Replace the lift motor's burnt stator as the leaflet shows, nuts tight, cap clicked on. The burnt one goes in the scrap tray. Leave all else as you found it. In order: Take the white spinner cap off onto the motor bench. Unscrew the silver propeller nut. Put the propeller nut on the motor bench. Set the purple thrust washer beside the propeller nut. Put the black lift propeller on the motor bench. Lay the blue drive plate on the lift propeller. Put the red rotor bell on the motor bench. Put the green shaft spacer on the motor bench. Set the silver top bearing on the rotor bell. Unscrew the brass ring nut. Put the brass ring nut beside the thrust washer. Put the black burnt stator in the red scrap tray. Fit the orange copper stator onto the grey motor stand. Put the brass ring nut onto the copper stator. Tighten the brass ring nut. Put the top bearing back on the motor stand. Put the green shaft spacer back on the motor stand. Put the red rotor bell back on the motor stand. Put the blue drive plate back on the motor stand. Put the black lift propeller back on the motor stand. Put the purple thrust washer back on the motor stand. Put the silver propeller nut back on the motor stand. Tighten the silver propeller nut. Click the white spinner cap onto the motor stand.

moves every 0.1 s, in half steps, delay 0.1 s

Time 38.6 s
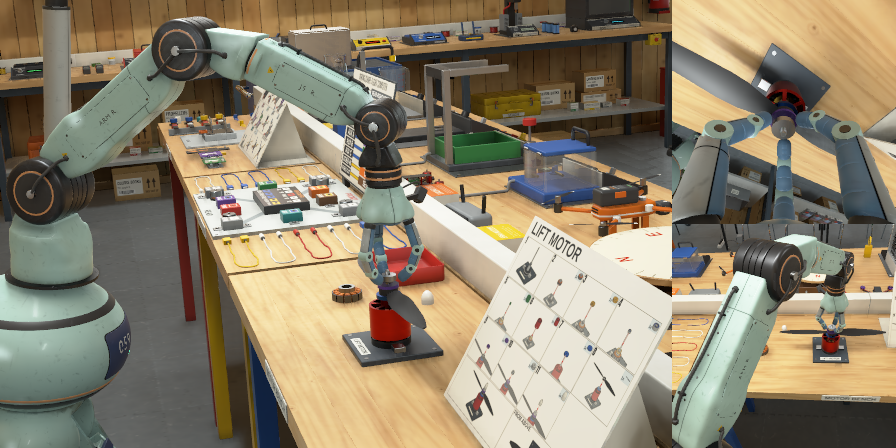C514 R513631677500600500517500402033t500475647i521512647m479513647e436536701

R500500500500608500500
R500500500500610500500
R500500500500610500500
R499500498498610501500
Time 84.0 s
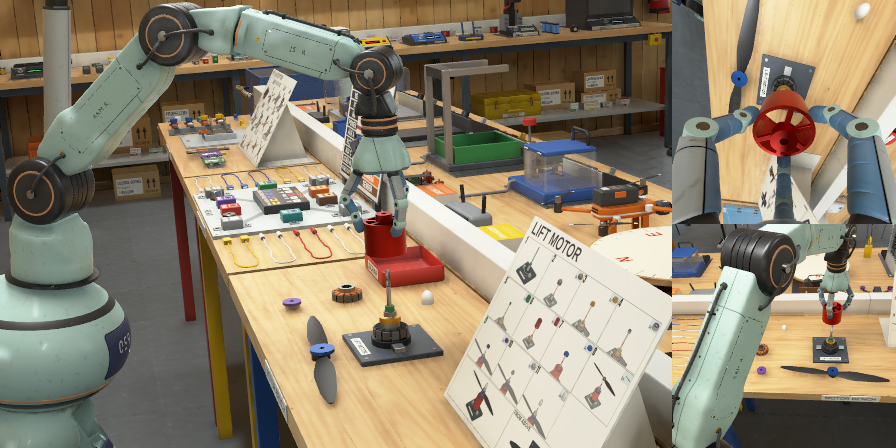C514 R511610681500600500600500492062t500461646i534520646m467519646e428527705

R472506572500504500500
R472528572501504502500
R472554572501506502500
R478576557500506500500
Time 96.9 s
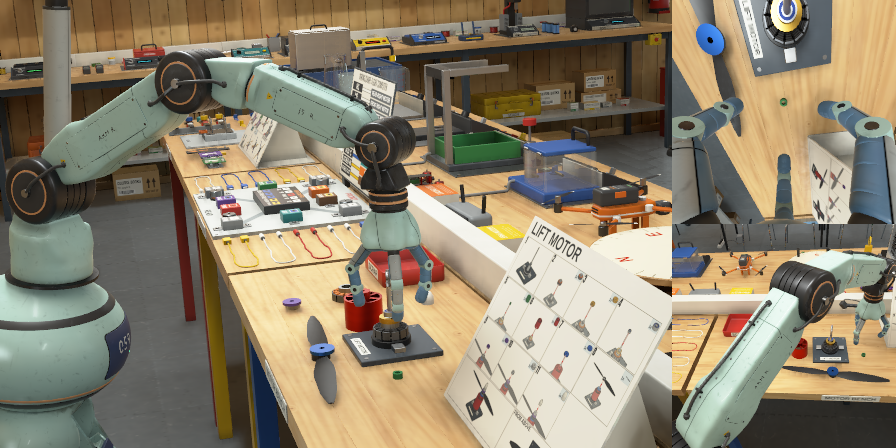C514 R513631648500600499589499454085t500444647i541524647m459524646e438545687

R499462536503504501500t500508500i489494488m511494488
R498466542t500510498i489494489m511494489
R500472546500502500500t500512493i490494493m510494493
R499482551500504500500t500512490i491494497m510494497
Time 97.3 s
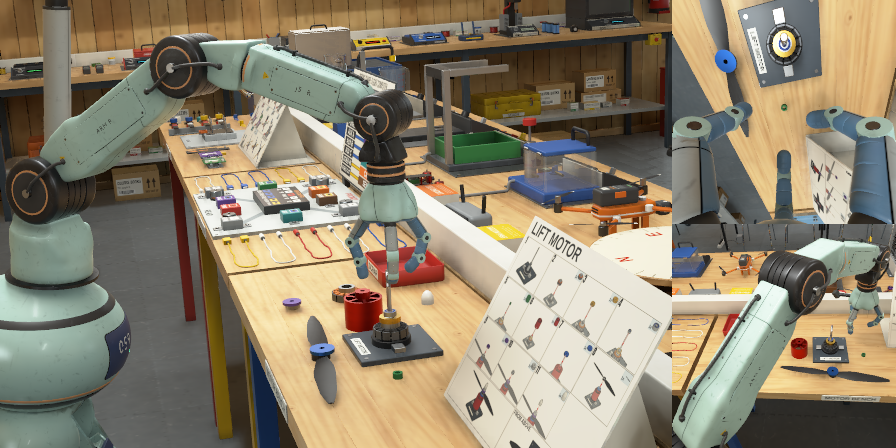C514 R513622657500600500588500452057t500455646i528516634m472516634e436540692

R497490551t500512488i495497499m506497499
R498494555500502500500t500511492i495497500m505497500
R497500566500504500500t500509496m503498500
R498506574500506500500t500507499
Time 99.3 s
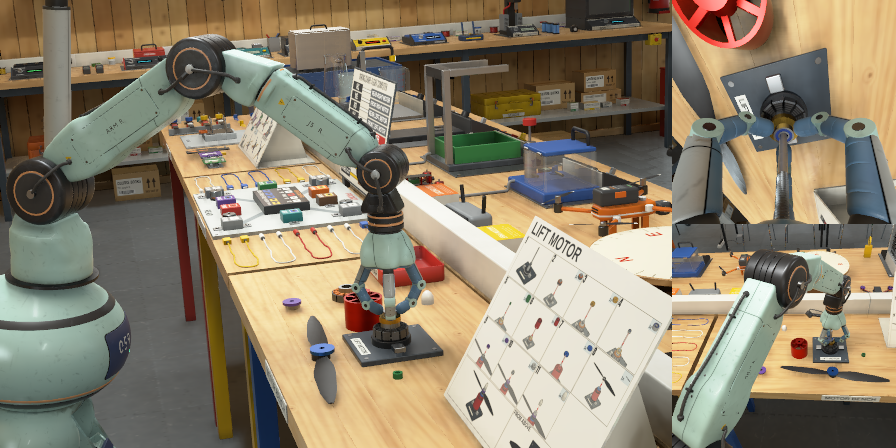C514 R513650677500600500585500448025t500479633i518510632m482510632e441544699

Rt500505500i496498500m504498500
hold
Rt500505500i496498500m504498500
R500502500t500499500m504498500
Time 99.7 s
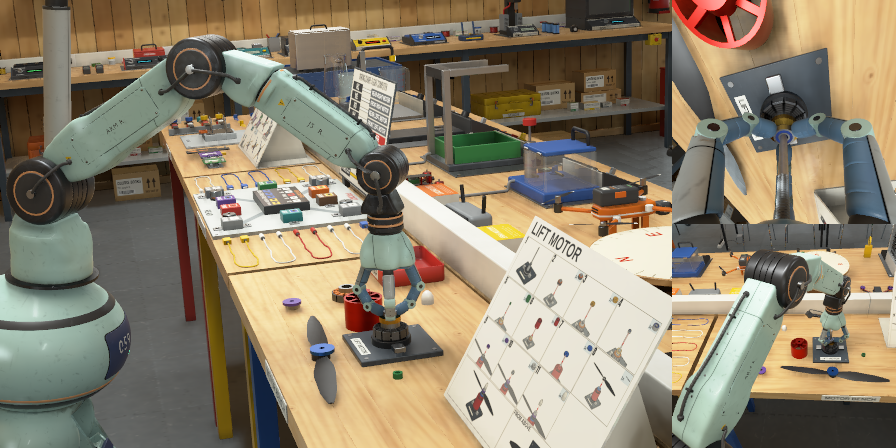C514 R513650677500600500585500448019t500482633i515509633m485509633e441544699

Rt500500499i498499499m502499499
Rt500502498i496497497m504498497
Rt500504497i494497496m505497496
Rt500504498i495497497
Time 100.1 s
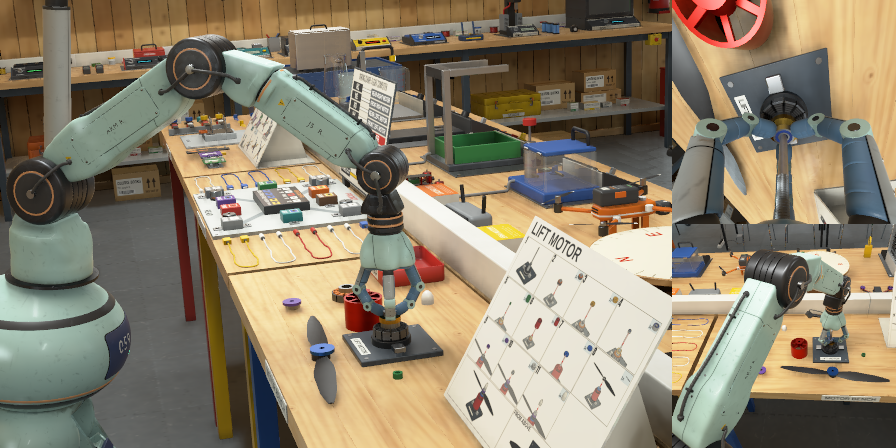C514 R513650677500600500585500448017t500482632i514508632m486508632e441544699

Rm504498498
hold
hold
R500478500
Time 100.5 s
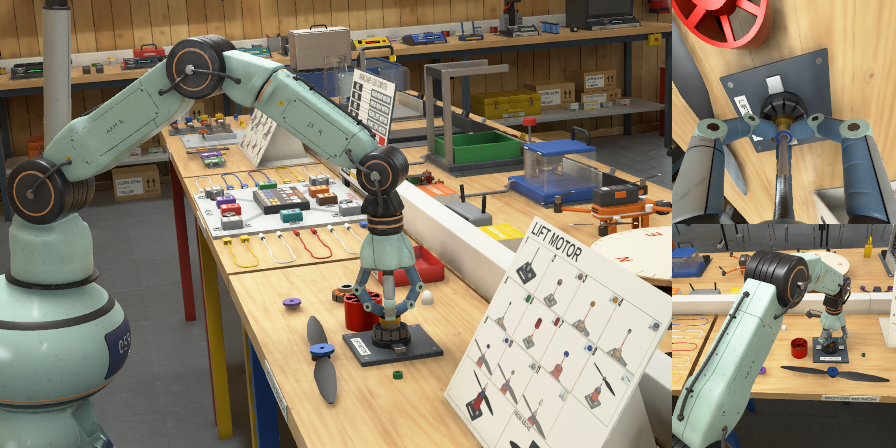C514 R513650677500600500585500448017t500483632i514508632m486508632e441544699

R500454500
R500438500
R500432500
R500432500
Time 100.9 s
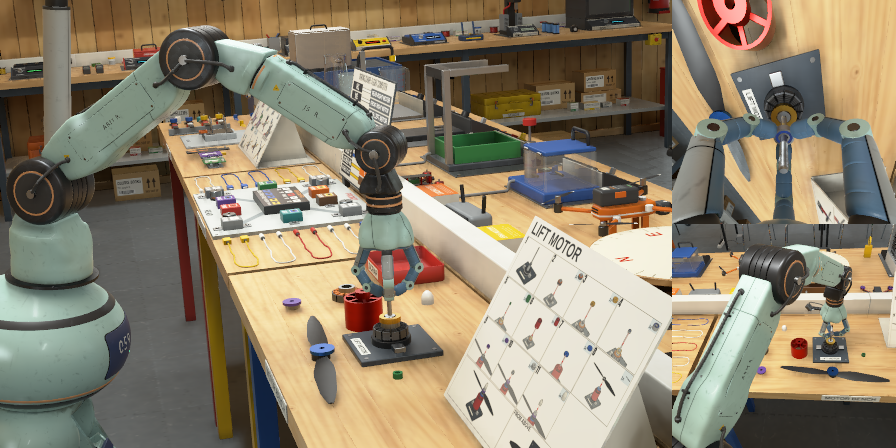C514 R512638677500600500585500448017t500483632i514508632m486508632e437538700

R502432499
R502436499
R499444504
R488466529501502502500
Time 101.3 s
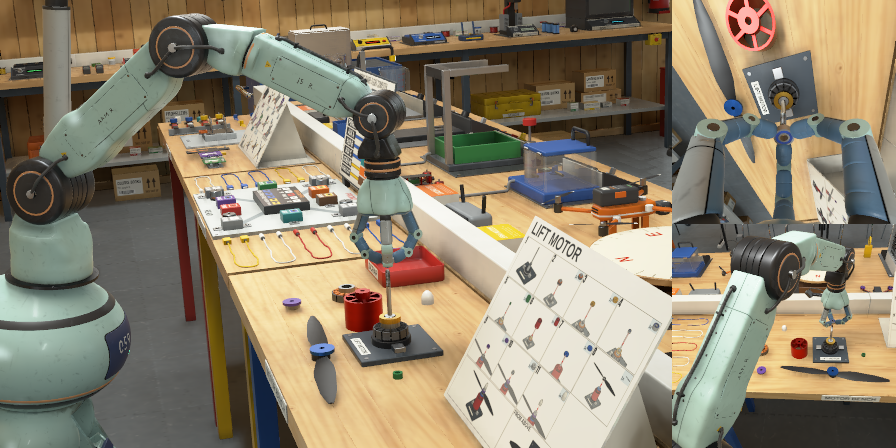C514 R513624677501600500585499448017t500483632i514508632m486508632e434534701

R479490555501504502500
R475498567500506500500
R473502569500506500500
R471516576500508500500
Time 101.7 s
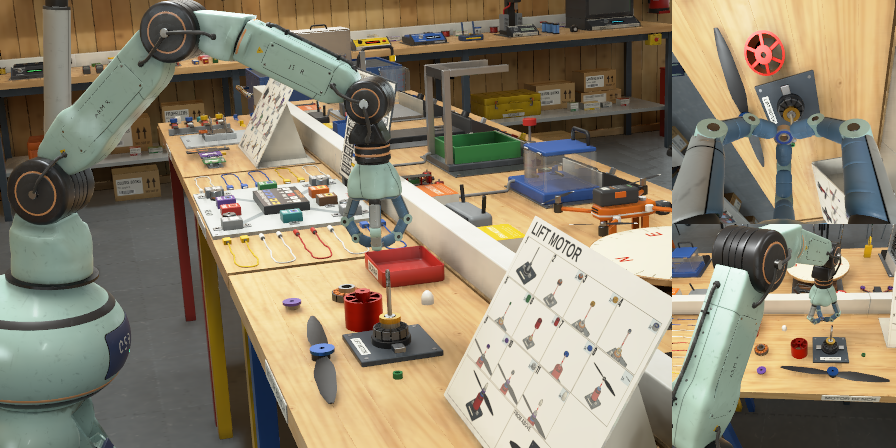C514 R507623691500600500583500444017t500483632i514508632m486508632e429527708

R470534578500508500500
R475560567500508500500
R482580550501510502500
R491584526
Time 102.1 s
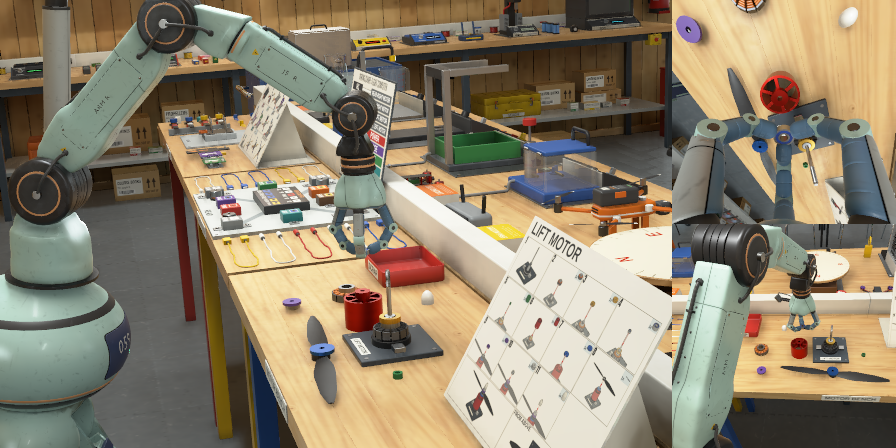C514 R502635705500600499579500439017t500483632i514508632m486508632e429527713

R496574508502502499500
R498556501
R500536500
R500518500
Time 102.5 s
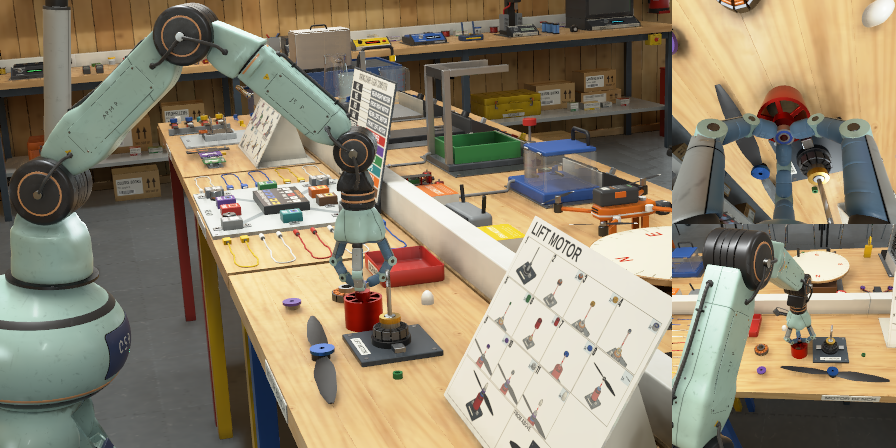C514 R502648706500600500578500438017t500483632i514508632m486508632e434532713

hold
hold
Rt500501500i498498499m502498499
R500500500t500500501i499500500m500499500
Rt500498500i502501500m498501500
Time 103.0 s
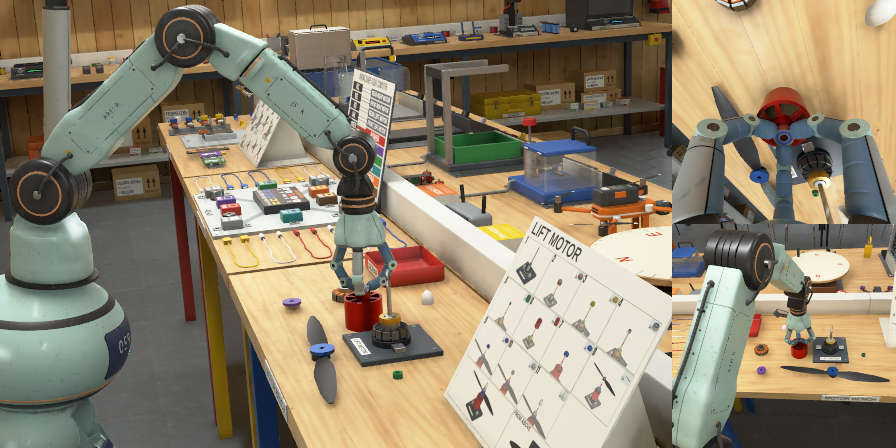C514 R502648706500600500578500438017t500483632i515508632m486508632e434532713

R500496500t500496500i504502500m496502500
R500482500t500495500i504502500m496503500
R499466498m497502500
R499460498i502502500m497502500
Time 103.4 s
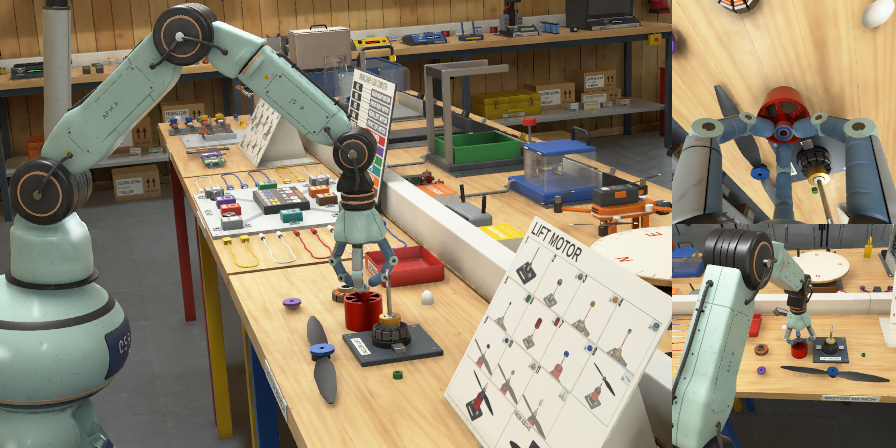C514 R502645707500600500579500438025t500479632i518510632m482510632e433531713

R500464500
R500480500i501501501m498501501
hold
R502500499t500499501i501500501
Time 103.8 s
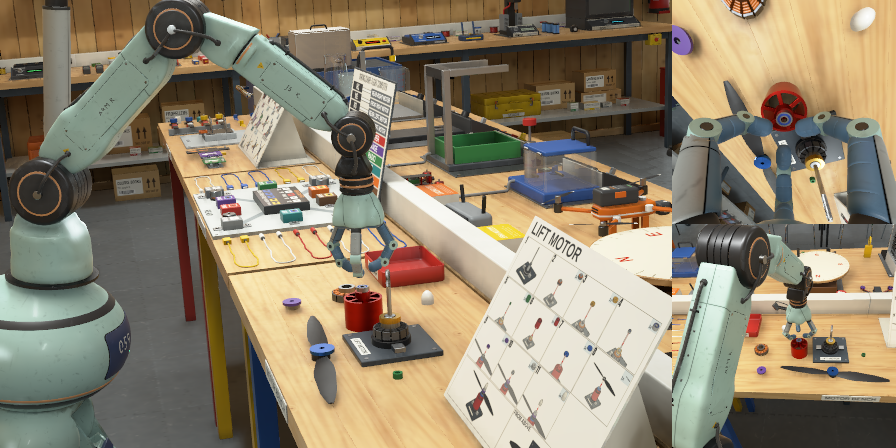C514 R502639706500600500579500438029t500477632i519511632m480511632e430528714

hold
Ri501500500
Rt500493506i506504506m494504506
Rt500478513i522513514m479513514
Rt500457515i537521515m464521515
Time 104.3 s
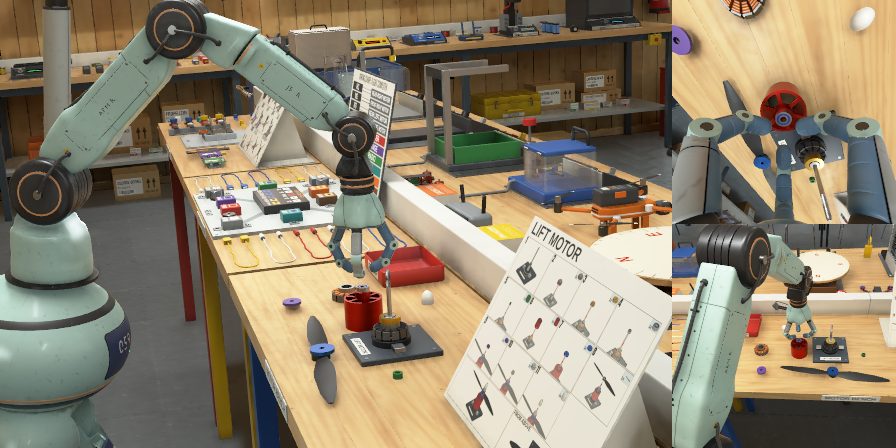C514 R502639706500600500579500438032t500475634i521512634m479512634e431528714

Rt500455509i543525508m457525508
Rt500462501m469517501
Ri518511498m481511498
hold
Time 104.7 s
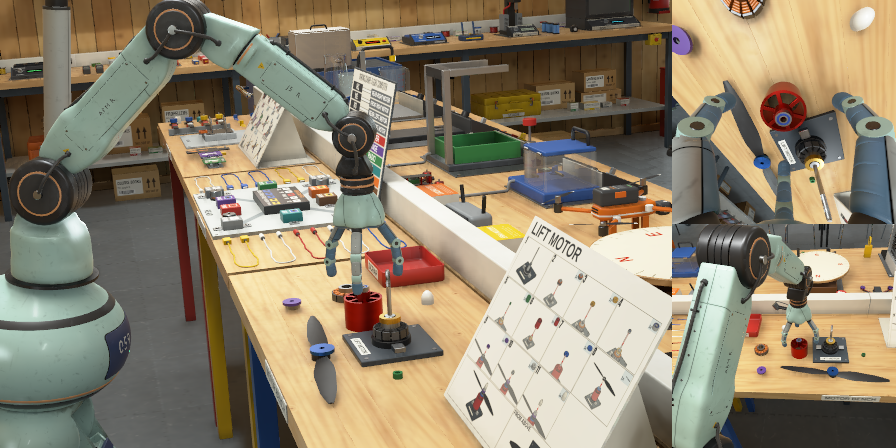C514 R502639706500600500579500438130t500427649i564537648m437537648e431528714

Ri503502499
R500498500t500505500i495497500m505497500
R500488500t500515500i490494500m511494500
R500476500500502500500t500513500i490494500
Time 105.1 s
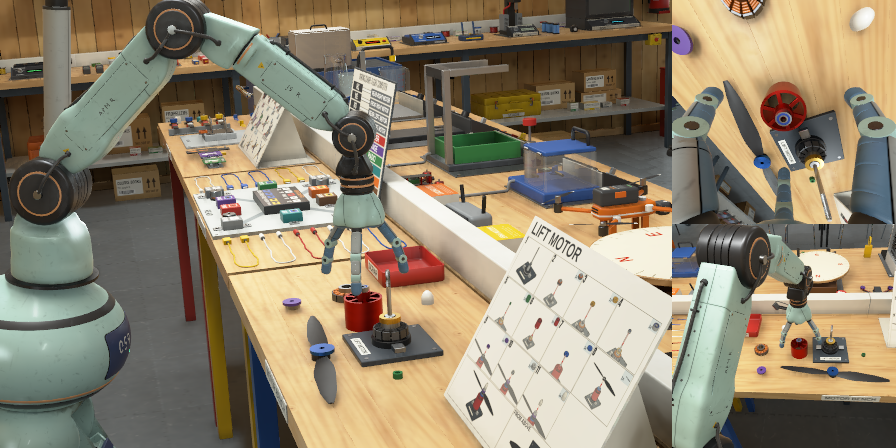C514 R502638706500600500579500438136t500424647i566538647m434538648e430528714

R501466496t500510499i491495499m508495499
R503456491500504500500t500505499i491495499m509495499
R507450483500504500500t500504500i491495500m509495500
R511452474500504500500t500504500i490494500m510494500
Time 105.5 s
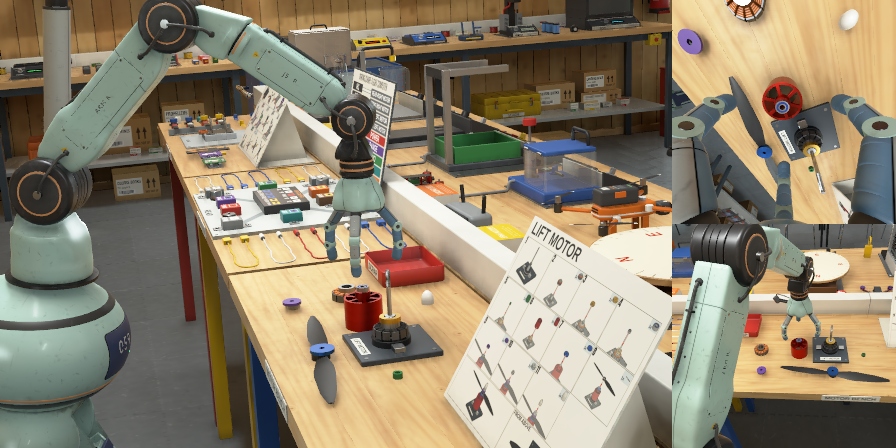C514 R503629704500600500577500436111t500435646i554531646m446532647e427525713

R514458464500504500500t500506500i489494500m510494500
R516466457500506500500t500508500i490494500m510494500
R519476452t500508500i490494500m510494500
R521486447498504501500t500508500i490494500m510494500
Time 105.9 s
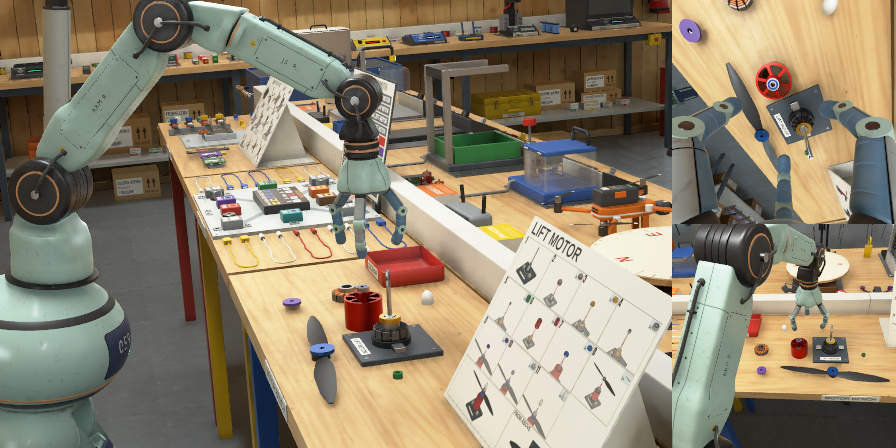C514 R505622697500600500575500434091t500442647i544525647m456526647e427525711

R521494445498506501500t500508500i490494500m510494500
R520498443500506500500t500508500i490494500m510494500
R523504438500506500500t500510500i490494500m510494500
R524510436500506500500t500512500i496497500m505497500
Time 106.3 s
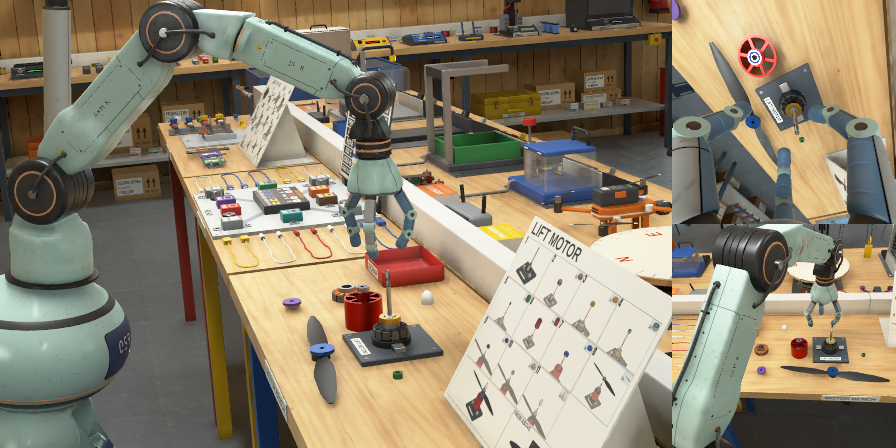C514 R511621682500600500572500430064t500453647i531518647m468518647e431530704

R517526459t500512500i496498500m505497500
R506544486t500512500i498499500
R500554500t500504499i491495498m508495498
R499558503t500504500i499499500m501499500
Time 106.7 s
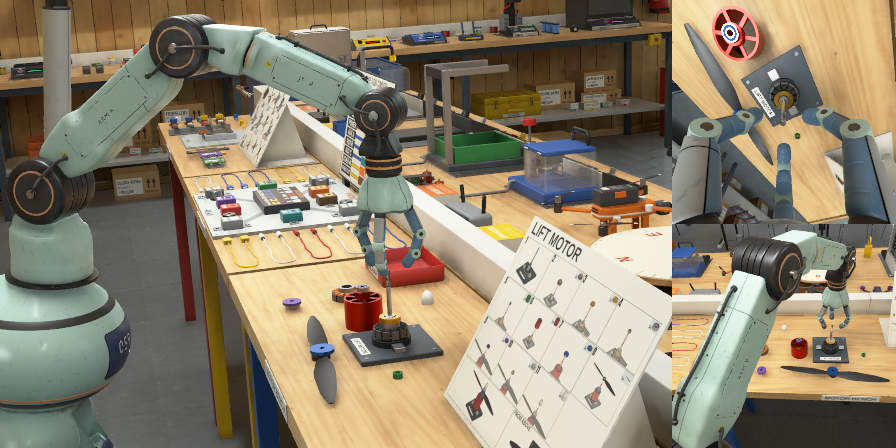C514 R513628677500600500571500429049t500466647i528516647m473516647e435535701

R500558500t500506498i492496497m508496497
R500556500t500513496i487492494m513493494
R500550500t500501501i503502501m497502501
R498544501t500497502
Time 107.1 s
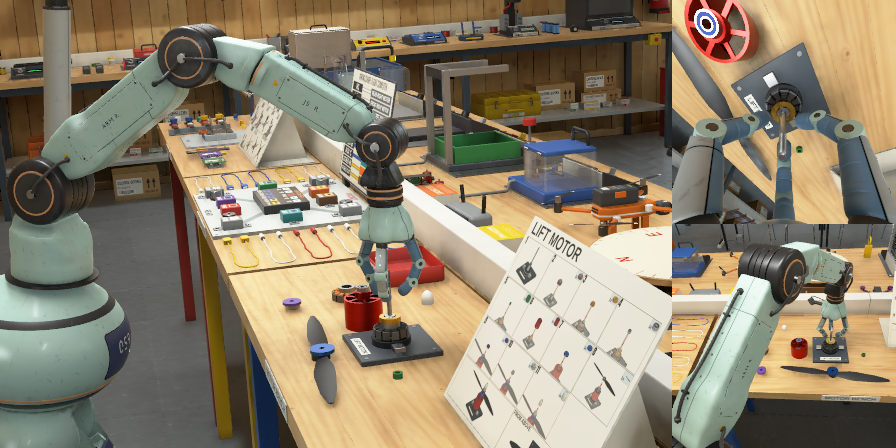C514 R513641677500600500571500429026t500475644i517510643m483510643e439540700

R500536500
R500530500
R500522500
R500516500
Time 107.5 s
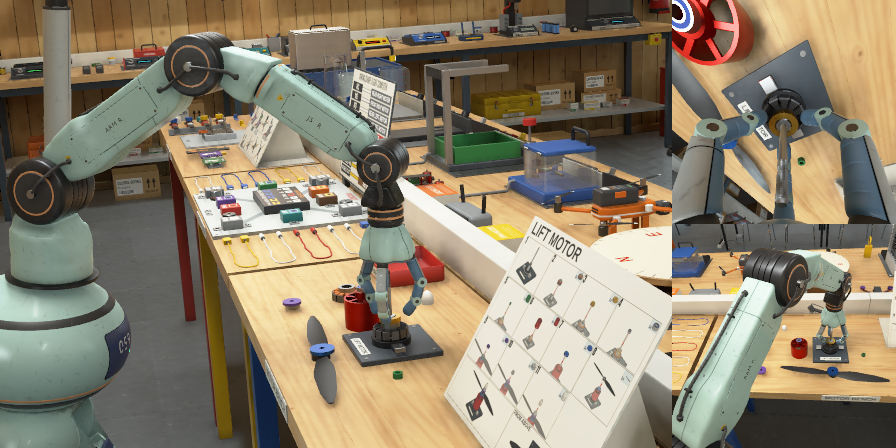C514 R513648677500600500571500429046t500469647i527516647m473516647e440543699

R500508500
hold
hold
Rt500506500i495497500m505497500
hold
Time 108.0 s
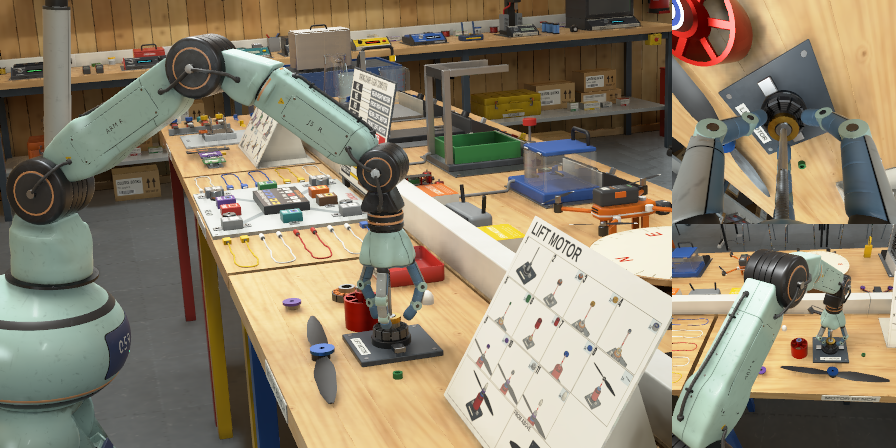C514 R513649677500600500571500429046t500469647i527516647m473516647e441543699

hold
Rt500506500i495497500m505497500
Rt500506500i495497500m505497500
Rt500501500i495497500m505497500
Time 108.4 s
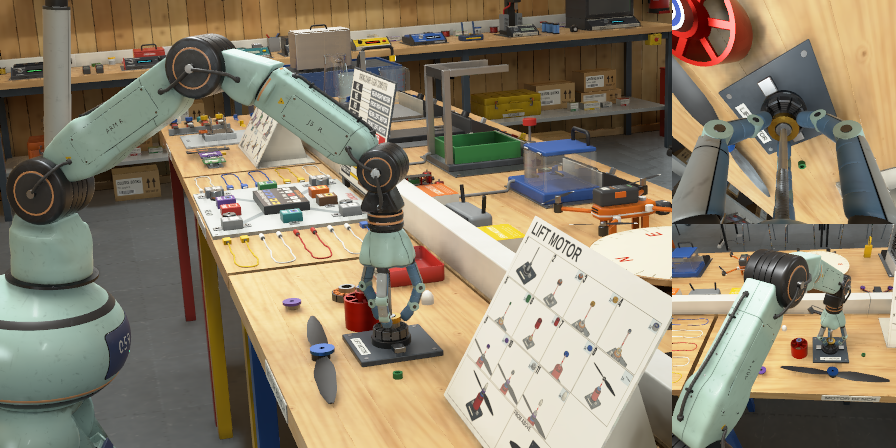C514 R513649677500600500571500429032t500476647i521512647m479512647e441543699

Rt500502499i498499499m501499499
Rt500508497i491495496m508495496
Rt500515494i484491492m515491492
Rt500518492i480488489m520489489
hold
Rt500515494i483490491m516490492
Rt500512495i486491493m513492494
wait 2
R500500500500486500500
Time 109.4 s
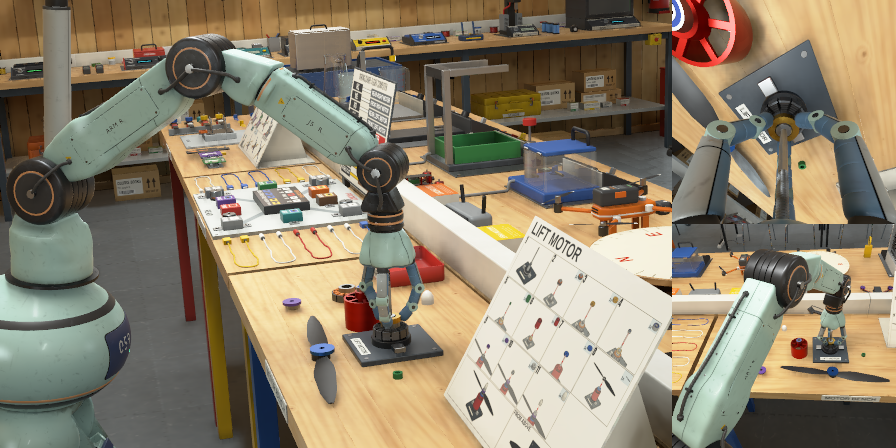C514 R513649677500600500571500429029t500478647i520511647m481511646e441543699

R500500500500474500500
R498500501500468500500
R498500501500468500500
R498500501500468500500
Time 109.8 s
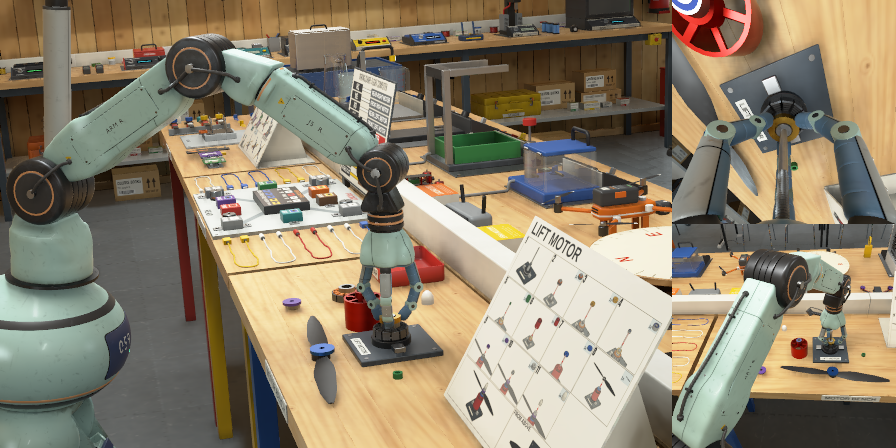C514 R513649677500600500581500441029t500478647i520512647m481511647e441543699

R499500498500468500500
R499500498500468500500
R498500501500468500500
R497500499500470500500t500514494i484490492m515491492
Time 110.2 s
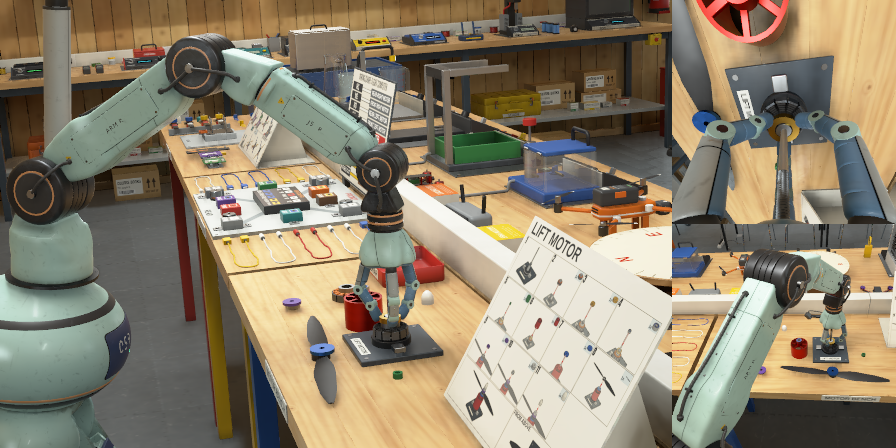C514 R513649677500600500594500465029t500478647i520512647m481511647e440543699

R499500498500470500500t500512495i486491493m514492493
R499500498500468500500t500513494i484490492m516491492
R499500498501468502500t500515494i483489491m517490491
R499500498501470502500t500516493i481487490m519488490
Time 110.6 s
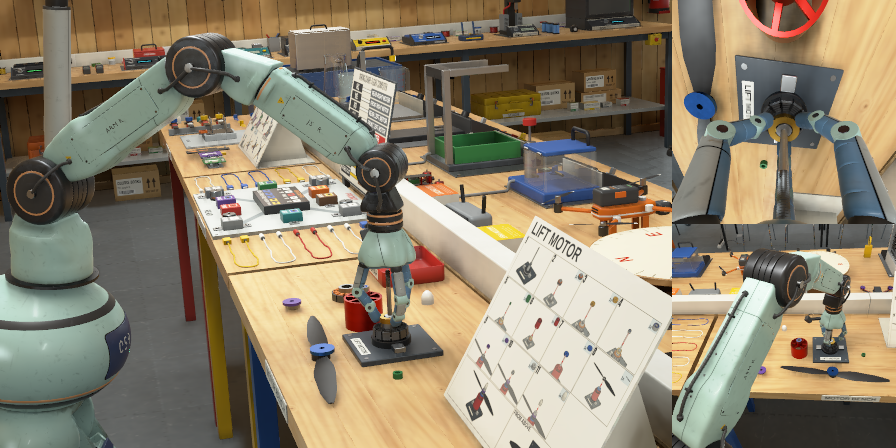C514 R512649677500600500599500489029t500478647i520512647m481511646e441543699

R499500498500468500500i481487489
R499500498500468500500
R499500498500464500500
R499500498500438500500
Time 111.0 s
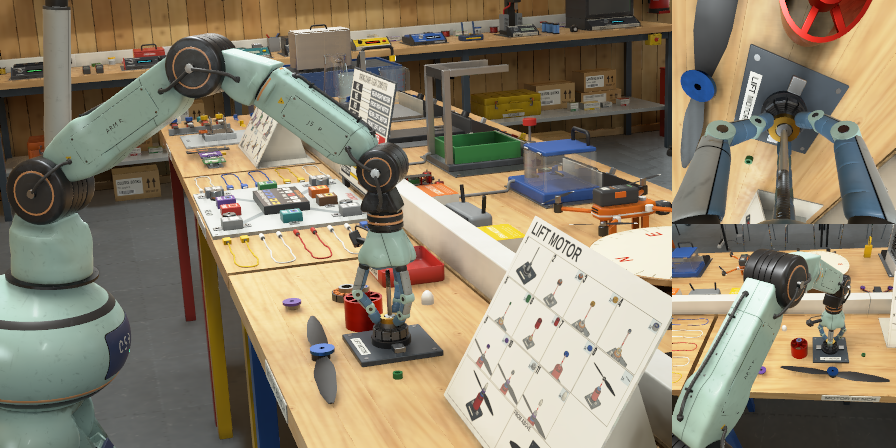C514 R512649677500600500599500513028t500478647i520511647m481511646e441543699

R499498498500408500500
R499498498500396500500
R499500498500392500500
R499500498500390500500
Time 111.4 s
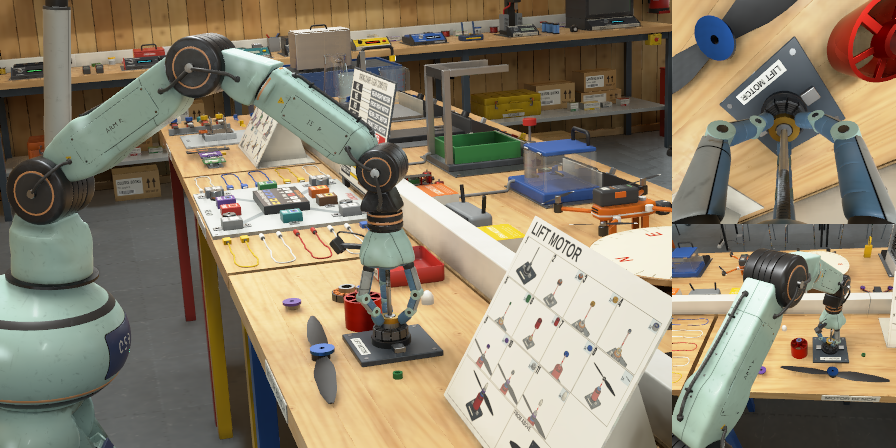C514 R512649677500600500576500565028t500478647i520511647m481511646e440543699

R501498497501394502500
R501500497501392502500
R501500497500392500500
R501498497502392499500i480489489
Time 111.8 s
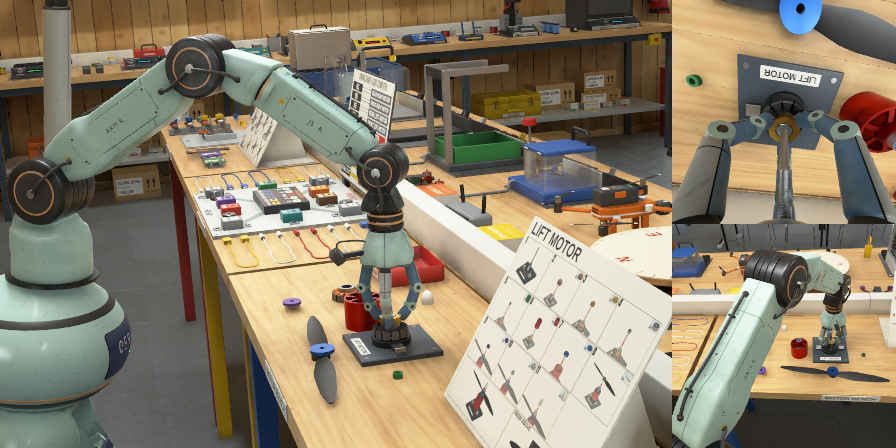C514 R512649677500600500493500600028t500479646i520511647m481511646e441543699

R501498497500394500500
R502500499500392500500
R502500499500400500500
R502500499500440500500
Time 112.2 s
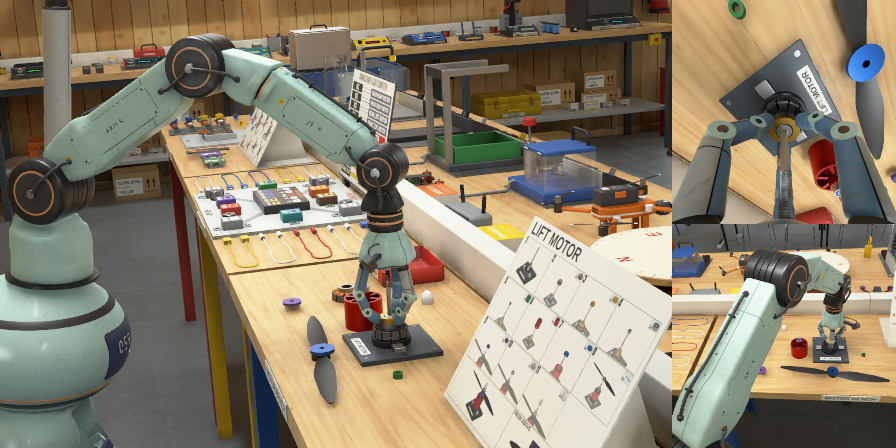C514 R513649677500600500429500571028t500479646i519512646m480511647e441543699

R502500499500478500500
hold
hold
R500500500500504500500t500511495i486491493m515491492
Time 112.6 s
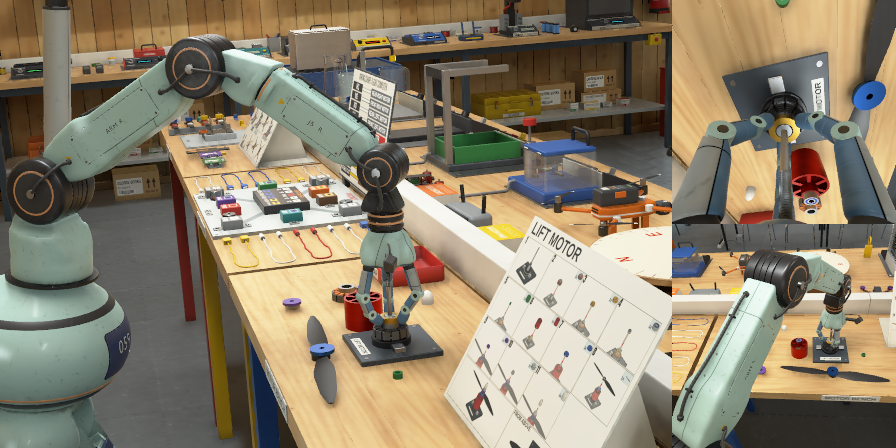C514 R513649677500600500413500549028t500479646i519512646m480511647e441543699

R500500500500506500500t500504499i495497498m505497498
R500500500500508500500t500499500i501501500m499500500
R500500500500514500500t500497500i502502500m497501500
R500500500498550501500t500495500i504502500m496502500
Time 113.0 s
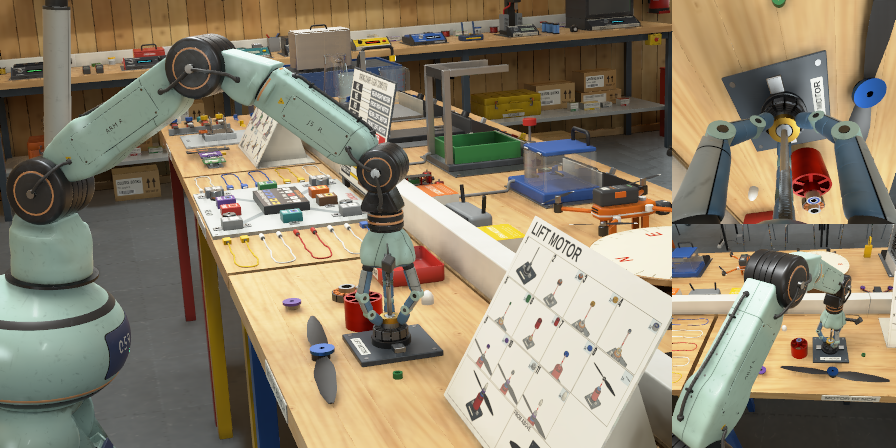C514 R513649677500600500415500552030t500478647i520512647m480512647e441543699

R500500500498588501500t500494500i504502500m495502500
R500500500500606500500t500496500
R499500498500610500500m499501500
R500500500500610500500
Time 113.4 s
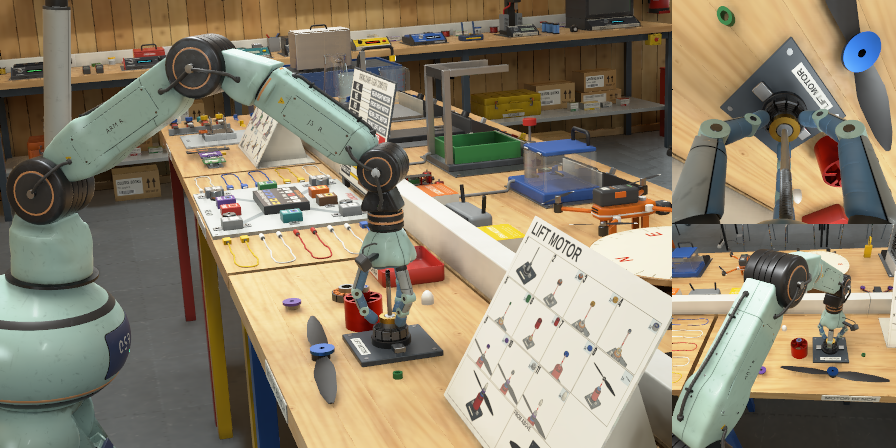C514 R513649677500600500456500590041t500472647i524515647m475514647e441543699

R498500501498610501500m501500500
R498500501498608501500i500499500
R500500500500608500500
R500500500500608500500
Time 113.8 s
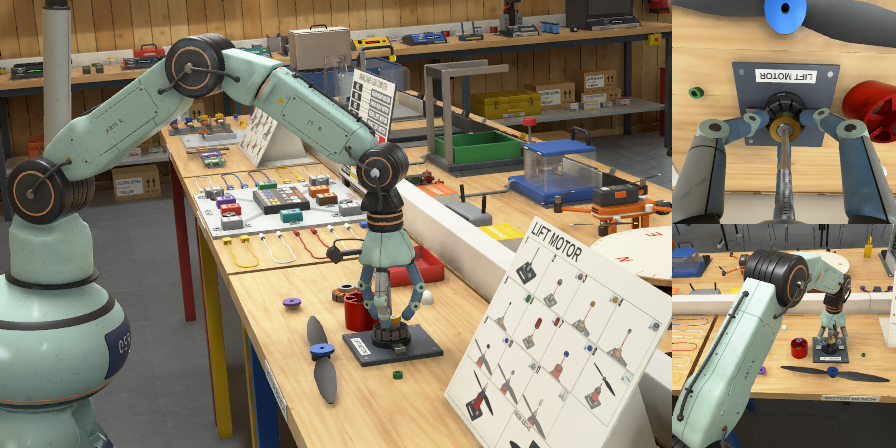C514 R512649677500600500546500589041t500472647i525515647m475515647e441543699

R500500500500610500500
R501500502500610500500
R501500502498610501500
R501500502498608501500
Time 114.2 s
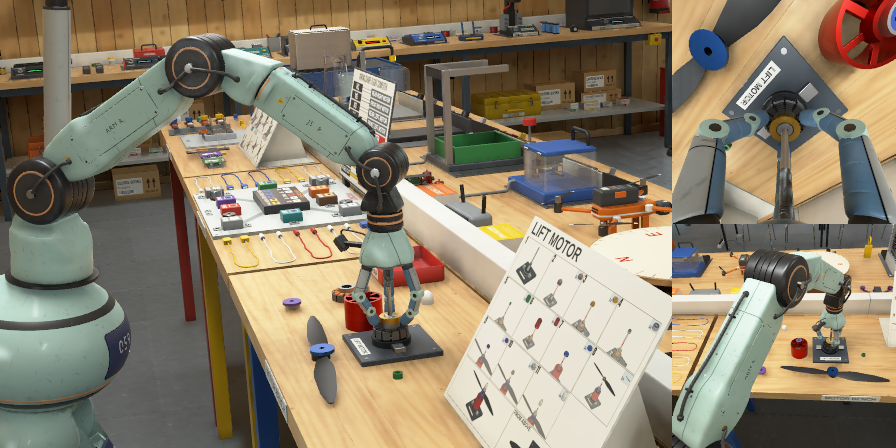C514 R512649677500600500593500536041t500472647i525514647m475515647e441543699

R500500500499610498500
R500500500499608498500
R500500500500608500500
R500500500500610500500
